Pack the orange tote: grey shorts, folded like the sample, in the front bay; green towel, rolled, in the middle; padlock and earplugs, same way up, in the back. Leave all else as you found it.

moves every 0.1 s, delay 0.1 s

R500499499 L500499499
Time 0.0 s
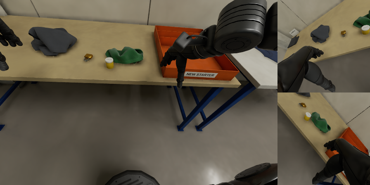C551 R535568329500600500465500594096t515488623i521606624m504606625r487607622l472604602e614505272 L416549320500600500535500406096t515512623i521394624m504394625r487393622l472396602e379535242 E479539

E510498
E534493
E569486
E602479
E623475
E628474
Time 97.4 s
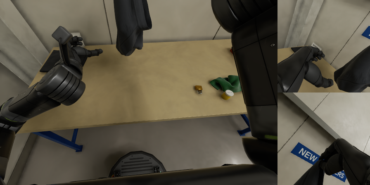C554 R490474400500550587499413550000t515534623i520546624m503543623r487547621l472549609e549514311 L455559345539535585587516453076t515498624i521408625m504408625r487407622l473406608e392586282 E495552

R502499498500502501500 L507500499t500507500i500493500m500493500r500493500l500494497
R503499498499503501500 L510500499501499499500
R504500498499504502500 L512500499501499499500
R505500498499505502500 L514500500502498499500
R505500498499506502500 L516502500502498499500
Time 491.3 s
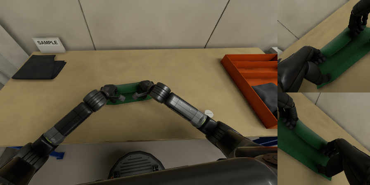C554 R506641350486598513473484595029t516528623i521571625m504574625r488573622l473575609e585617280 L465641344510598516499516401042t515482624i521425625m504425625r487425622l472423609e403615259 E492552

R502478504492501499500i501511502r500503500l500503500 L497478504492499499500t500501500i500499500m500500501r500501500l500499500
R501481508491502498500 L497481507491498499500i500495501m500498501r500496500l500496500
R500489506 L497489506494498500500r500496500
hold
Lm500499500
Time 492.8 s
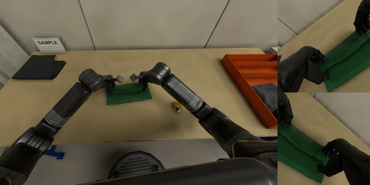C554 R506630356490599495477503597035t515523624i521574625m504573625r488573622l472575609e578611293 L463630350511599498505497400035t515477624i521428625m504427625r487427622l472425609e407608273 E492552

R499499522491500499500 L494499521491500499500
R500501522492500499500 L494500521492500499500t500501500
R500505519494500499500 L495505519494500499500i500501500
R500509516495500499500 L495509516495499499500
R499513511 L497514511
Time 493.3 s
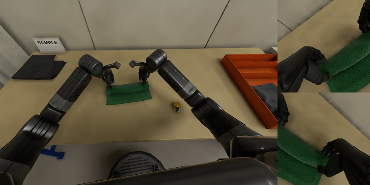C554 R506631366492598480478518596036t515521624i521573625m504572625r488573622l472575609e570605301 L460631360513598483504482402037t515479624i521427625m504427625r487427622l472425609e412603282 E492552

R499514507499500500500 L499515506499500500500
R500514502 L500514502
R500510500 L500509500
R500505499 L500504499
L500501499
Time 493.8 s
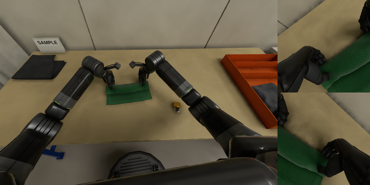C554 R506638370493597477478521595036t515521624i521573625m504572625r488573622l472575609e568605302 L459637363513597480504479402036t515479624i521428625m504427625r487427622l472425609e414603283 E492552

hold
hold
R500500499 L500500499
R500501499 L500501499
R500502499 L501502498
R500503498m500501500 L501503498
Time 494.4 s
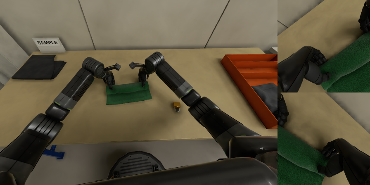C554 R506638370493597477478521595036t515521624i521573625m504572625r488573622l472575609e568605302 L459639363513597480505479402036t515479624i521428625m504427625r487427622l472425609e414603282 E492552

R500504498 L501503498
R500503498 L500503499
Rm500503501 L500503499
R500502498 L501503499
R500503498m500504502 L501502498t499500501
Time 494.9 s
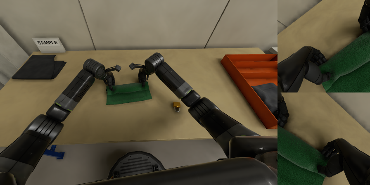C554 R506639370493597478478520595035t515521624i521573625m504570624r488573622l472575609e568606301 L459640363513597480505479402036t516479624i521428625m504427625r487427622l472425609e415604282 E492552

Rm499505502
R501503498 L500502499
R501502499 L500503499t499500500
R501501499m500502501
Rm500501500 L500501498
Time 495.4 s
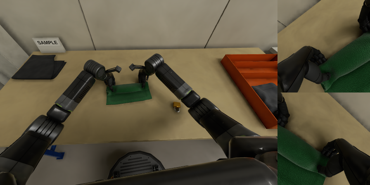C554 R506641369493597477478521595037t515521624i521573625m503575626r488573622l472575609e568606301 L460642363513597480505479402036t515478625i521428625m504427625r487427622l472425609e415605281 E492552

Rm501500500
Ri500499501m500499500
hold
Rm500498500
R500501499i499499500 L500501499t499501499
R500502498m501498499 L501502498
R500502498
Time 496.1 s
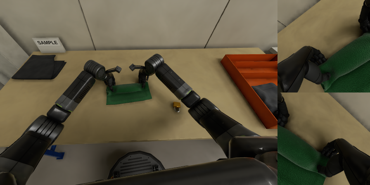C554 R506641369493597477478520595036t515521624i521572626m504574626r488573622l472575609e568606301 L460642363513597480505479402036t515478624i521428625m504427625r487427622l472425609e415605281 E492552

R500502498i500501499 L500502498t500501500
Rm500499500
Lt501499500i500501500m500501500r500504500l500504500
Ri500501500 L500502498t501494500i500503500m500502500r500506500l500506500
Lt501492499i500504499
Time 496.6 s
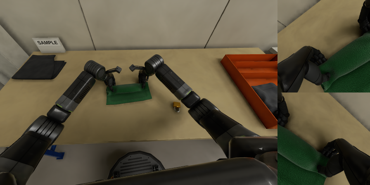C554 R506641369493597478478520595036t515521624i521572625m504572625r488573622l472575609e568607301 L460642363513597480505480402035t515479624i521429625m504428625r487429622l472427609e415605281 E492552

hold
Lt500495500i500502500m500502500r500503500l500502500
Rt500504500i500497500m500496500r500495500l500496500 L500502499t500493499i500503500
R499502499t500505500 Lt501486497i500506499m500504499
Ri500497500m500496500r500495500l500495500 L500503499t502480495i500510498m500506499r500502500l500502500
R500502498t500505500i500497500m500496500r500495500l500495500 Lr500502500
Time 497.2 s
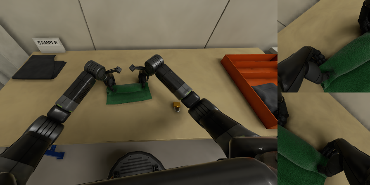C554 R506642369493597478478520595033t515522624i521570625m504570625r488569622l472572609e568607301 L460642363513597480504480402027t515474624i521434625m504431625r487434622l472432609e415605282 E492552

R500503498t500506500i500497501m500496501r500495500l500495500 L500503499t501483495i500508498m500506499r500503499l501503500
Ri500496501m500496501r500495500l500495500 L500503499t501485496i500506499m500505499r500504499l501503500
Rt500507499i500495500m500496500r500495500l500494500 Li500506499l500503500
R500503499t500502499i500493499m500495500r500494500l500494500 Lt501485495m500504499r500503500l500503500
R500504499i500493499m500495500r500494500l500494500 L500504499t501484495i499507498m500505499r500503500l500503500
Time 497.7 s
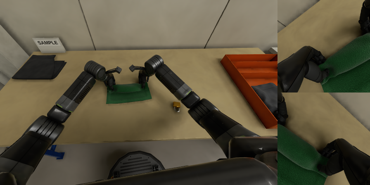C554 R506642369493597478478520595027t515524625i521567626m504565625r488563622l472565609e568607301 L460642363513597480504480402014t516467623i521440624m504436624r487437621l473436609e415605282 E492552

Ri500494500m500495500r500494500l500494500 Lr500503500
R500503498i500494500m500495500r500494499l500494500 Lr500503500
Rt500503500i500494500m500495500r500493499l500494500 Lt501483494i500507498m500505499r500503500l500501500
R500504498i500492499m500495500r500494499l501494500 L500503499
Ri500492499m500495500r500494500l501494500 Ll500501500
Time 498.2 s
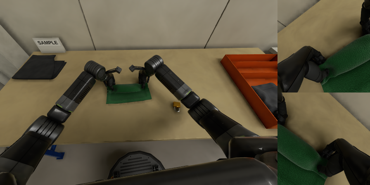C554 R506642369493597478478520595023t515521625i521560626m504559625r487555622l472555610e568607301 L460642363513597480504480402012t516467623i520441624m504439624r487440622l473439609e415605282 E492552

Ri500492499m500495500r500494500
Rm500495500r500494499 Lt501483494i500507498l500501500
Ri500498499m500494499 L500504499t501482494r500502500
Rm500494499
Rt500507499m500494499 Li499507498m501504499l500501500
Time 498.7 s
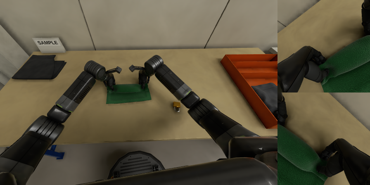C554 R506642370493597478478520595021t515518625i521555626m504553626r487549622l473549610e567607301 L460642363513597480504480402011t516467623i521441624m504440624r487441622l472440609e415605282 E492552

Rt501517497i499493498m500498498 Li499508498r501503499
R501504498t501526495i499489497m500496498
Rt502533492i499485495m500494497
Rm501494497 Lt501481494l500501500
R500504499t502529492i498486495m501493497
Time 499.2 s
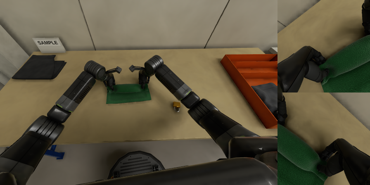C554 R506642369493597477478520595015t515523625i522553626m504552626r487548622l473549610e568607301 L460642363513597481504480402011t516467623i520442624m505441624r488442622l472441609e415605282 E492552

Rt502529491m501492497 Li500508497m500504499
Rt502530491i498486495 Li500509497r500503500
Ri499485494m500491496 L500504500t501481493
Rt502530491
R500504499t502531491i497486494m501491496 L500504499l500501500
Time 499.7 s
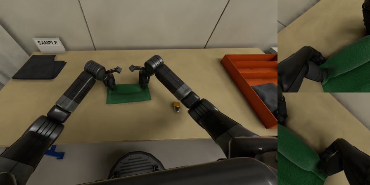C554 R506642369493597477478521595012t515524625i522551626m504551626r487548622l473549610e567607301 L460642363513597481504480402010t516466623i521442624m504441624r487443622l472442609e415605282 E492552

Rm501491496
hold
R501504500i502485494
Lm500505499
Rt503532490
Lt501480493
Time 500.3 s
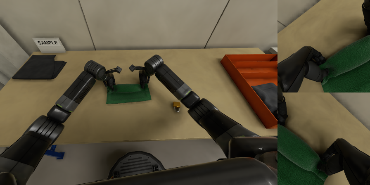C554 R506642369492597477478521595011t515524626i517550625m503550626r487548622l473549610e567607301 L460642363513597481504480402010t516466623i521442624m504441625r487443623l472443609e415605282 E492552

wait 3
R501501499502500500500 L499501499501500500500i499510497
R501498498504500500500 L499498499503500501500
R501493497506500501500m501491496 L499493498506500501500r500503499
R501489497509500501500 L499489497508499502500t501480493m500505498l500501500
R501486494514501502500 L500486494512499502500m500506498
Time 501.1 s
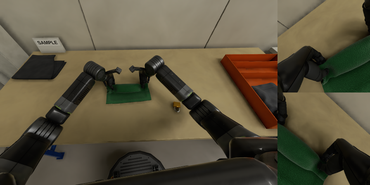C554 R506640368492598482478515596009t515526626i517550625m503550626r487547622l473549610e569608299 L460640362512598486504485401009t516465623i520442625m504441625r487444622l472443609e414606280 E492552

R501485490517501502500 L501484491516500502500t501483494i500509497m500505498
R502486487517500503500 L501485487517500502500t501486495i500508497
R502487486517500503500 L501488486517500503500t500492498i500505499m500503499
R502490485517500502500 L502491485517500503500t500491498r500502499
R502492485518500502500 L503493484518500502500t500492498
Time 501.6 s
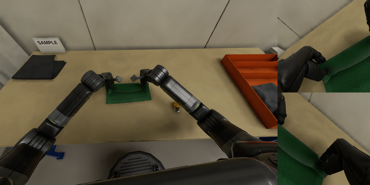C554 R506634365488599511479487597009t515526625i517550625m502550627r487547621l473549610e577613291 L460634359508599513505513401010t516465624i520441626m504441625r487445622l472444609e408610271 E492552

R502494484518500502500 L503494483518500502500t500491498r500503499l500501500
R503496482517500503500 L503495482517500502500t500490497i500507497m500505498
R503498481517500503500 L502497482517500503500t500491498i500507498m500504499
R503500481517500503500 L502500482517500503500
R502503482518500502500 L503503482518500503500t500490497i500508498e498512466
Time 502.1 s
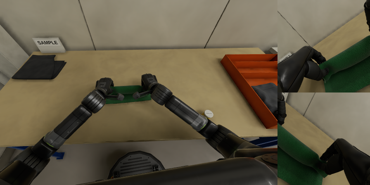C554 R507631357484590540480457588008t515527625i517550625m502550627r487547621l473549610e584619277 L461631351504590542504542409009t516464624i521440626m504440626r487446622l472445609e404617257 E492552

R502505482518500502500 L503505481518500502500t500491498m501505498l500501500
R502507482518500502500e504511461 L502507482518500502500t500490497i500509497m501506498r501502500
R502508483517500503500 L502509483517500502500t500491497i500508497
R502510485515500502500 L502510486515500502500t500490496i499509497
R502510489513500502500 L502510489512500502500t500491497i499508497r500503499l500501500
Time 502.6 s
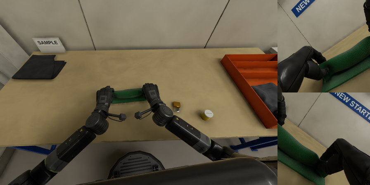C554 R508634350480573565482432571007t515528625i517550625m502550627r487547621l473549610e587625258 L462634344502574567502567426009t517464624i521440626m504440627r488446622l472446609e405623239 E492552

R501510493509500501500 L501509492509500502500
R501508495506500501500 L500508495506500501500
L500504498504500501500
R500502500
hold
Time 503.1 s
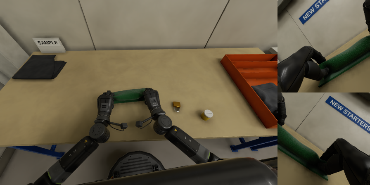C554 R509637347479565573483424562007t515528625i517550625m502550627r487547621l473549610e584628246 L463637341500565576500576435009t516464624i521440626m504441627r487447622l472447609e409625230 E492552

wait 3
L500500501
L500501502
hold
L500500502
hold
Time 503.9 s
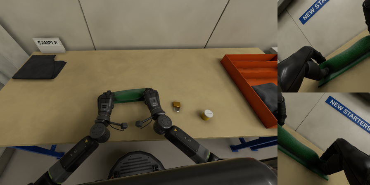C554 R509637347479565573483424563007t515528625i517550625m502550627r487547621l473549610e584628246 L463637341500565576500576435009t516464624i521440626m504441627r487448622l472447609e409626230 E492552

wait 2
R500499502 L499499502
R499499503501500500500 L499499503
R499499505 L499498504
R499499507 L499498505
R499498508 L499498506
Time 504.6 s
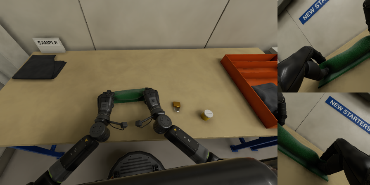C554 R509637348479564574483423562007t515528625i517550625m502550627r487547621l473549610e583628247 L463637342500565576500576435009t516464624i521440626m504441627r487448622l472447609e409626231 E492552

R498498507 L499498506
R498498506 L500498505
R499499504
R500499503 L500499502
hold
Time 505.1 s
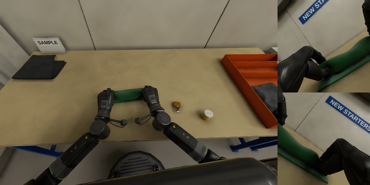C554 R508636350479564574483423562007t515528625i517550625m502550627r487547621l473549610e582628249 L462636344500565576500576435009t516464624i521440626m504441627r487448622l472447609e410626232 E492552

hold
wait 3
R500500502
hold
hold
hold
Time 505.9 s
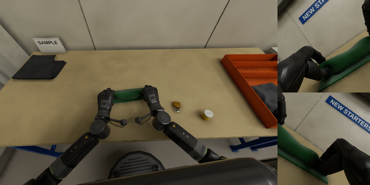C554 R508636351479564574483423562007t515528625i517550625m502550627r487547621l473549610e582628249 L462636344500565576500576435009t516464624i521440626m504441627r487448622l472447609e410626233 E492552

R500500499 Li500508498r500501500
R500500498t501521494i503492497m502497497r500505501l498505500 Lt499496499i500504499m500502498r500497500l500496501
Rt500508498i503504500m501510500r500511501l498515501 Lt499504500i500497499m500496498r500489500l499490501
R500499499t500498499i503515501m501516499r500519501l499522501 L500500500t498510501i500492499m500491499r500484500l500487500
R501499496500500499500t499496499i502516500m501514498r500514500l501516500 L500499496t499510500i500492499m500491499r501488499l501487499
R501498492499500499500t499495500i502516499m501512498r501508499l501507499 L501498492500500499500t499509500i500493500r501493499
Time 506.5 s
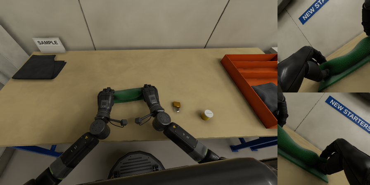C554 R508636350479564574483423562017t516529625i520560626m503562626r487561622l471566611e582628249 L462636344500565576500576435020t516470624i521435625m504435625r487435622l472436610e410626233 E492552

R501497490497500499500t499497500i501507499m501505499r500506499l501502499 L501497490498500499500t500504500i500497500m500498500l501495500
R501495490496500500500t500499500i500501499m500501500 L502496490496500499500t500501500i500499500r500499500
R501492494493500499500r500503500 L501492493493500499500t500499500i500501500e492495505
R501489497490500499500i500498500 L500489497490500499500e490494513
R500487502487500498500 L499487502487500498500e490493520
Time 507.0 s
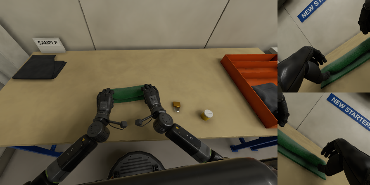C554 R509634346480570569482429568029t515525624i521569625m504569625r487569621l472570610e585627249 L463634340501570572501572430029t515475624i521431625m504431625r488431621l473430609e408625231 E492552

R500487505485500498500 L500487505485500498500e492493525
R499487508484500497500 L500487508485500498500e494492529
R498489509484500498500 L499489509484500498500
R498491510484500498500 L499492510484500498500
R498493509484500498500 L499493510484500498500
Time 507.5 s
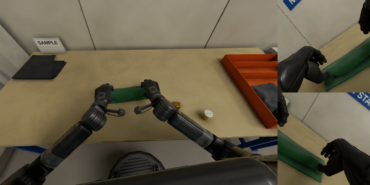C554 R508629348483586548480449584028t515525624i521569625m504568625r488569621l472571610e587623264 L462629342503586551504551414029t515475624i521432625m504431625r488431621l473430609e404621243 E492552

R499496508484500497500 L499496508484500497500
R499498507484500498500e492490529 L499497507484500497500
R499498507484500498500 L499498507484500498500
R499498507484500498500 L499498507484500498500
R499498506484500498500 L499499506484500498500
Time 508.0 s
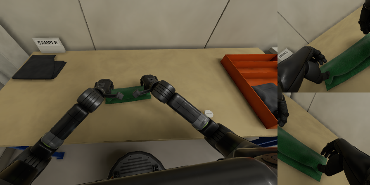C554 R508628351487597522478475595028t515525624i521569625m504568625r488569621l472571610e583619278 L462628345507597525505525403029t515475624i521432625m504431625r488431621l473430609e405617257 E492552

R499499505484500498500 L499499505484500498500
R499499504485500498500 L499498505485500498500
R500499504486500498500 L500498504486500498500
R500498503489500498500 L500499502489500498500
R500499502493500499500 L500499501493500499500
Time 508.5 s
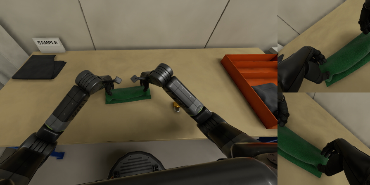C554 R508628352490599496478502598028t515525624i521569625m504568625r488569621l472571610e577615289 L462628346511599499505498400029t515475624i521432625m504431625r488431621l473430609e409613268 E492552

R500499500496500499500 L500499500496500500500
L500498499
hold
hold
hold
hold
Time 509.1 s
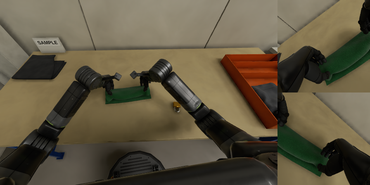C554 R508628352491599491478507597028t515525624i521569625m504568625r488569621l472571610e575613291 L462628346511599494505493400029t515475624i521432625m504431625r488431621l473430609e410612271 E492552

hold
R500498498 L501499498
hold
L500498498
hold
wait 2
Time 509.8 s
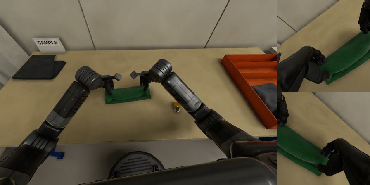C554 R508628352491599491478507597028t515525624i521569625m504568625r488569621l472571610e575613291 L462628346511599494505493400029t515475624i521432625m504431625r488431621l473430609e410612271 E492552

R500499501498500500500t500498500i500502500m500502500r500502500l500502500 L500500502498500499500t500502500i500498500m500498500r500498500l500498500e499496504
R499500504495500500500 L500500505495500499500
R499501508491500499500 L499501508491500498500m500499500
R499503510488500498500 L498502510488500498500
R498504512486500498500 L498504512486500498500
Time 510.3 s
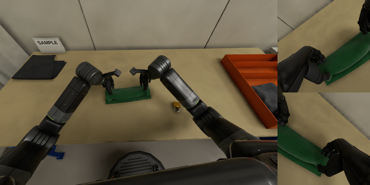C554 R508628354492598482478516596032t515523624i521570625m504570625r488571621l472572610e573612294 L462628348513598485505484401032t515477624i521430625m504430625r488429622l473428609e411610274 E492552

R498506512485500498500 L498506513485501498500
R498507511485500498500 L499508512485500497500
R498508510486500498500 L499509510485500497500
R498510508487500498500 L500510508486500498500
R498512507488500499500 L500512507489500499500
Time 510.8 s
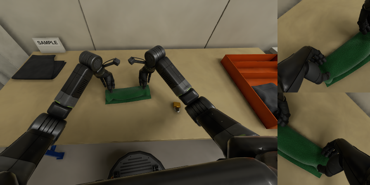C554 R507632359496590457479542589032t515523624i521570625m504570625r488571621l472572610e564606302 L461632353517590459503458409032t515477624i521430625m504430625r488429622l473428609e417604283 E492552

R499513503492500499500 L500512504493500499500
R500512501 L500512501
R500509499 L500509499
R500506499 L500507498
R500503499
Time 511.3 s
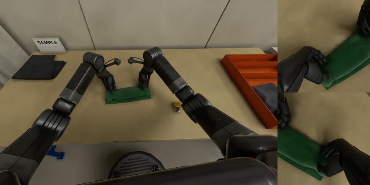C554 R506638360496586448479550584032t515523624i521570625m504570625r488570621l472572610e560603304 L461638354518585451502450413032t515477624i521430625m504430625r488429622l473428609e421602287 E492552

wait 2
Rm500502501r500502501
R501500499
L500500499
R501502498 L501501498m499499500
Rm500503501 L501502498
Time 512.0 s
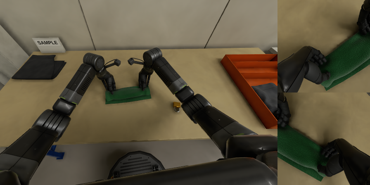C554 R506639360496586449480550584031t515523624i521570625m504569625r488570622l472572610e560604304 L461639354518586452503450413032t515477624i521430625m504430625r488429621l473428609e421602287 E492552

R500502498i499501500r499503500 L501502498
R500502498 L500502497
L500502497
R501502498
R501503498m500504501 L501502498i500499500m500498501
